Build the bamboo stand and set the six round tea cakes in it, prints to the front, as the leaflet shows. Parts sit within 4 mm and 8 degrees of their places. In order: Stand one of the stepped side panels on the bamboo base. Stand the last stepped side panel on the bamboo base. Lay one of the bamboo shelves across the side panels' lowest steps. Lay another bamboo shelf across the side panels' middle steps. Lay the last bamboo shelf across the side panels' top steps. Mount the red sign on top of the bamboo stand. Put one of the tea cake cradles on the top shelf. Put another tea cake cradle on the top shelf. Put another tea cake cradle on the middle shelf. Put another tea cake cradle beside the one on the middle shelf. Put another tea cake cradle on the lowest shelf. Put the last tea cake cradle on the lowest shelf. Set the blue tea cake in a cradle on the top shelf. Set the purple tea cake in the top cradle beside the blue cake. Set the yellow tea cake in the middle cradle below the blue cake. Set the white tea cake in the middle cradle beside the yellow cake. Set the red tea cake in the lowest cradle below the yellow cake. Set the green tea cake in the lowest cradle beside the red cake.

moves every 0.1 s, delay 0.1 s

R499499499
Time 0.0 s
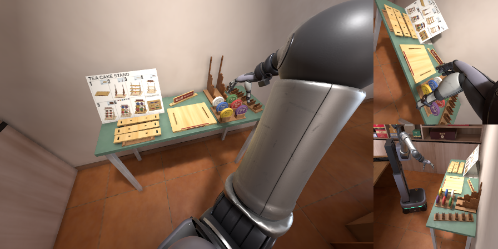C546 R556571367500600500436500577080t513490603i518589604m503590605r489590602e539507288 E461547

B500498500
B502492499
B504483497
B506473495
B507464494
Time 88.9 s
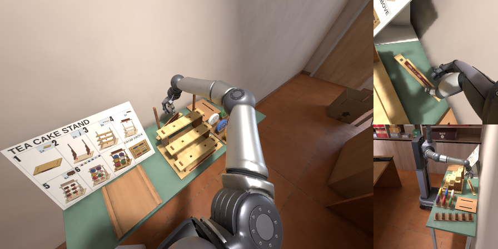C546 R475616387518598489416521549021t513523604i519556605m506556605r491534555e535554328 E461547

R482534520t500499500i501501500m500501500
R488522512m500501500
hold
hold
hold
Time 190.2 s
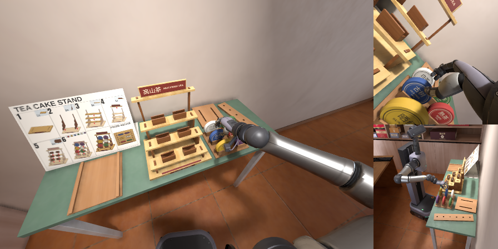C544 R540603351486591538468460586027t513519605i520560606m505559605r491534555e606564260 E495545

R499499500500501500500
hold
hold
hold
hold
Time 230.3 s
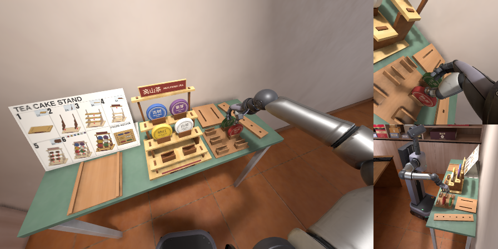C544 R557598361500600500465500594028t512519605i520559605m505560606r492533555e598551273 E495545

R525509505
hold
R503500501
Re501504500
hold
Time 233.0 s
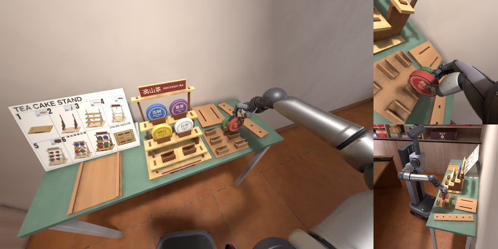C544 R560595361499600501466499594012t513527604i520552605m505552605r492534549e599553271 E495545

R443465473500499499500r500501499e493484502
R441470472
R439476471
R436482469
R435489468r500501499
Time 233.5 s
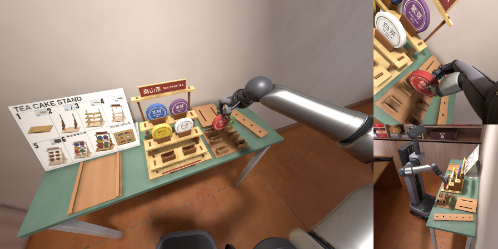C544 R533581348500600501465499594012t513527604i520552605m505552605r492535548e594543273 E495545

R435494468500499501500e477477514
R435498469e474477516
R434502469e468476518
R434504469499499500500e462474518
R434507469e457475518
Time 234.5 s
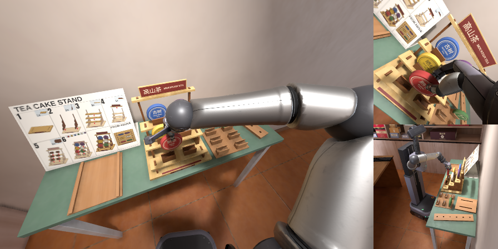C544 R482586324500600500462500593012t513527604i520552605m505552605r492536547e563524286 E495545

R491521495
R497511498
hold
hold
hold
hold
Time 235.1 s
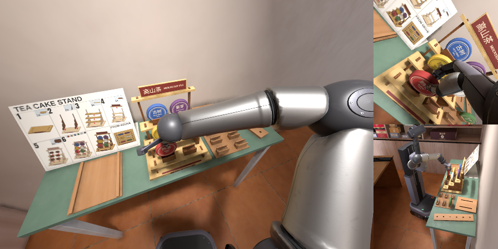C544 R480592322500600500462500593012t513527604i520552605m505552605r492536547e560525288 E495545

hold
hold
hold
R500500500
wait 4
R500501501499500500500
R500503502498500499500
R500506502
R499506501
R499507499
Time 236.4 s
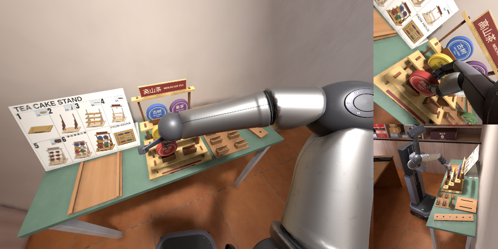C544 R480593323501600499462502593012t513527604i520552605m505552605r492536547e560525289 E495545

R499506499
R500506499
R499506499
R499507499
R499507499
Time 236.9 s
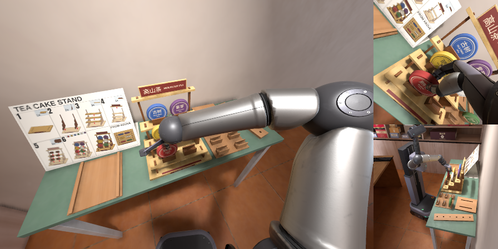C544 R480596323501600498462502593012t513527604i520552605m505552605r492536547e559526290 E495545

R500507499
R500507499
R499506499
R499504500
hold
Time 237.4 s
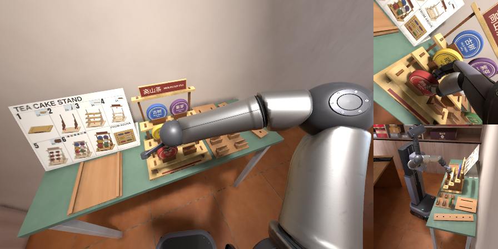C544 R480599323501600499462502593012t513527604i520552605m505552605r492536547e558527291 E495545

hold
Rt501512496i499495498
R499500500t500505499i500498500m500497499
R499499499t500499500i500501500m500501500
R500495499t500498500i500502500m500502500
R500483499t500497500i500503500m500503500e506498496
R502471500t500497500i500504500m500504500
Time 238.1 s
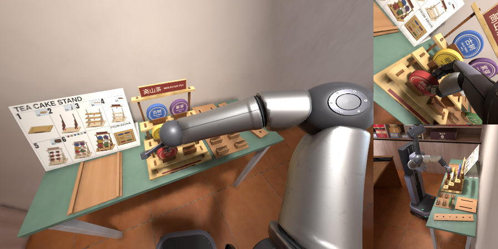C544 R480599323501600498462502593016t512525605i520553605m505553605r492536547e558526290 E495545

R516468503t500495500i500505500m500506500r500499503
R534473506r500499504
R552484509r500499504
R562494512500501500500r500499505e557520478
R564501516r500499504e556527478
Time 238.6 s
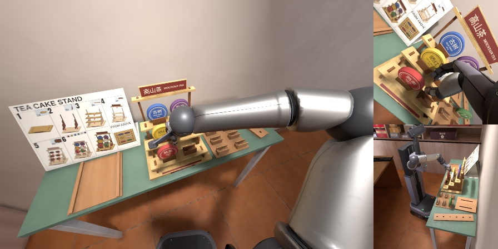C544 R492588326501600499462501593027t512520605i520559605m505560605r492535551e575528283 E495545

R563505521r500499503e551531478
R561508526500501500500e543532479
R560511530r500500501
R558513534
R555514537501501499500
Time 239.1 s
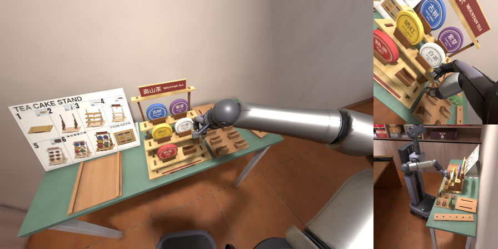C544 R516590335500600499463501593027t512519605i520559605m505560605r492534555e590539276 E495545

R552514540
R549513541
R545512541500501500500
R541510541
R537509542e496510513
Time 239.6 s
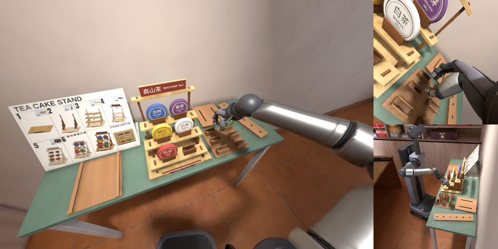C544 R540597353500600499464501593027t512519605i520559605m505560605r492534555e596547274 E495545

R534508543501501500500
R532508544
R530508544
R527507540
R523505534
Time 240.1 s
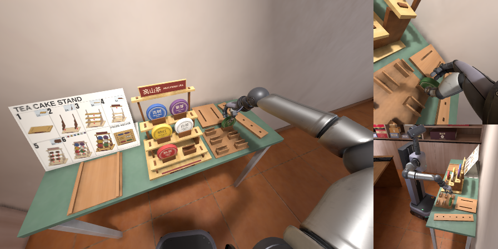C544 R553600370499600499465501594027t512519605i520559605m505560605r492534555e592550281 E495545

R515503522
hold
hold
hold
hold
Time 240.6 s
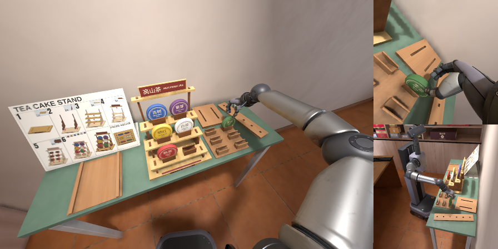C544 R560602379500600500465500594027t512519605i520559605m505560605r492534555e588552286 E495545

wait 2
R499511499t500506500i499496500m500495500
R499522499501501500500
R499525498t500506500i500496500m500495500
R499519499t500505500i500496500m500495500
R499509499t500505500i500496500m500495500
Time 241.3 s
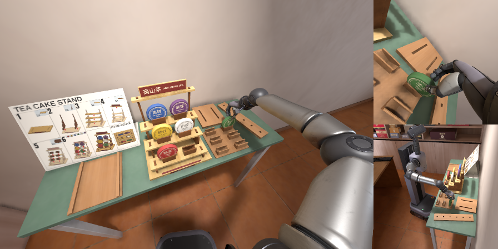C544 R560608379500600500466500594018t512525605i520555605m505555605r492534555e588554286 E495545

Rt500500499i500496500m500499500
Rt501504499i500499500m500498499
Rt501510497i500498499m500496498r500500499
Rt502515495i499495498m499494497r500500497
Rt502516495i499494498m499493497
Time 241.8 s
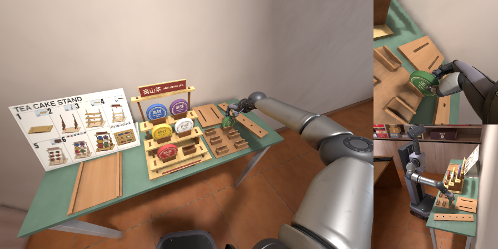C544 R560610379499600501466499594013t513527604i520553605m506552605r492534555e588554287 E495545

Rr500500498
R499497499t501514496r500500498
R499487499r500500498
R499474499r500500498
R496463497e501490495
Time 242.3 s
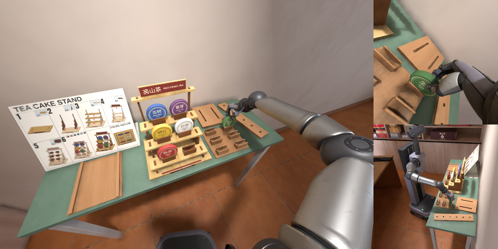C544 R560607379499600500466499594012t513528604i520553605m505552605r492534550e588553286 E495545

R492458494r500501498e500487495
R482457485e503486491
R472458477
R463459469i499493498r500501498
R458461465
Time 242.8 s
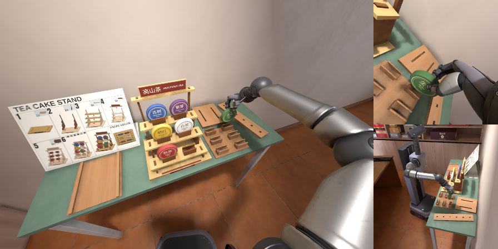C544 R552590372499600501466499594012t513528605i520553605m505552605r492535548e589546282 E495545

R454468461
R452475459499499499500
R450484458
R448491457e496486494
R447498457e495488497
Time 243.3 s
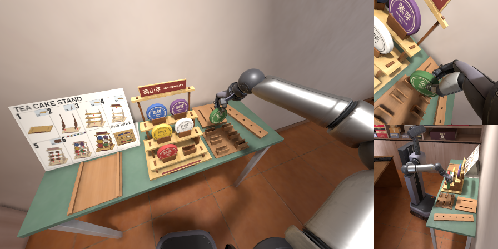C544 R534580358500600500466500594012t513528605i520553605m505552605r492536547e589540277 E495545

R447502457
R448505457
R449509457
R453513460
R459517466
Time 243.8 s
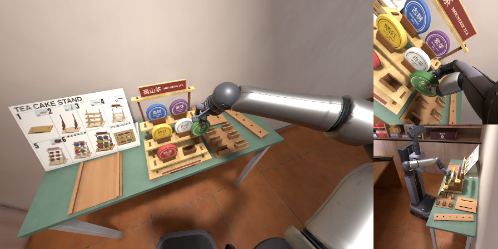C544 R511583338501600500465500594012t513528605i520553605m505552605r492536547e583531278 E495545

R471523476e486495509
R484526486
R493520494
hold
hold
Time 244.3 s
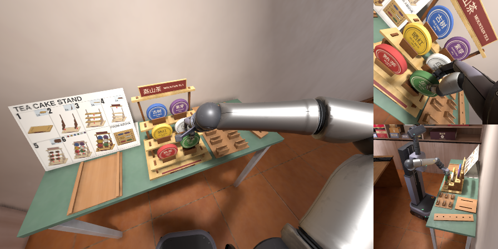C544 R503591332500600500465500594012t513528605i520553605m505552605r492536547e579530280 E495545

R499500499
hold
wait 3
R499501500500499500500
R499503500501498501500
R499505500t500514495
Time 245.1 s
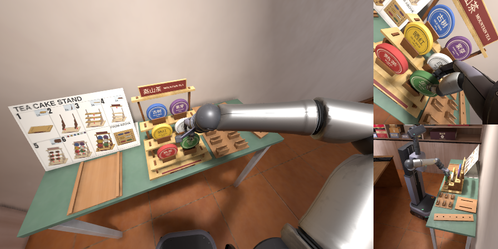C544 R503592332500600500465500594012t513528605i520553605m505552605r492536547e579530281 E495545

R499506499500498500500
R499506499
R499506499
R499506499
R499506499
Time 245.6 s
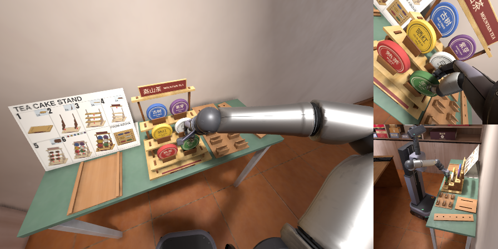C544 R503595332500600500463500593012t512528604i520552605m505553605r492536547e580531281 E495545

R499507499
R499507499
R499507500
R499506500
R499506499
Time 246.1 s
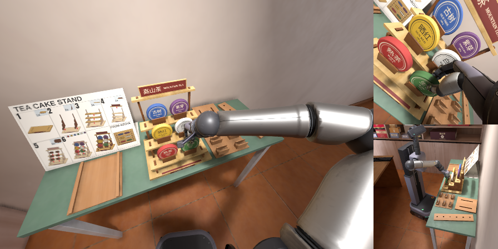C544 R503598332500600500463500593012t512528604i520552605m505553605r492536547e579532282 E495545

R499504499
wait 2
R499500500t501512496i499494498m500494498
Rt500505499i499497499m500498499
R499498500t500499500i500501500m500501500
R499495500t500498500i500502500m500502500
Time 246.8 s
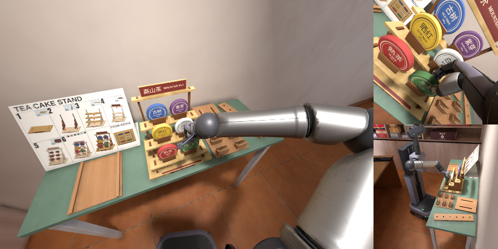C544 R503599332500600500463500593014t512526605i520553605m505553605r492536547e579532283 E495545

R499485500t500497500i500503500m500503500
R500473498t500497500i500504500m500504500
R502463490t500490500i500510500m500510500r500499503
R506459481t501486500i500513500m500512500r500499504e514494480
R510461470m500510500r500499504
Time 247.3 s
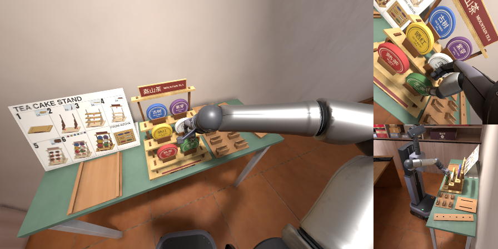C544 R504588329500600500463500593034t512517605i520564605m505564605r492535549e581529278 E495545

R513465463i500505500r500499505
R513472463r500499504
R510478468r500500503
R506487480r500500502
hold
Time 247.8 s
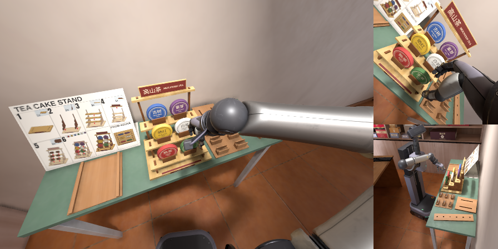C544 R509578317500600500463500593046t513510605i520569605m505569605r492534555e588530269 E495545

hold
R499499500
hold
hold
hold
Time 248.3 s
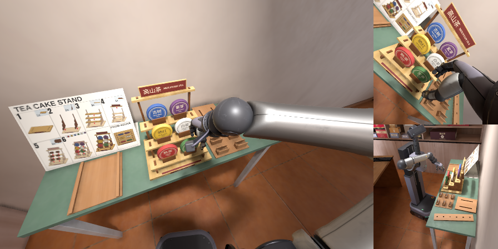C544 R510577315500600500463500593046t513510605i520569605m505569605r492534556e589530267 E495545

hold
hold
hold
hold
hold
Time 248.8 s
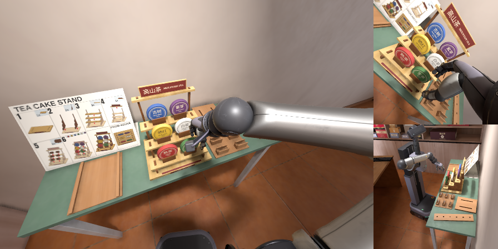C544 R510577315500600500463500593046t513510605i520569605m505569605r492534556e589530267 E495545

done
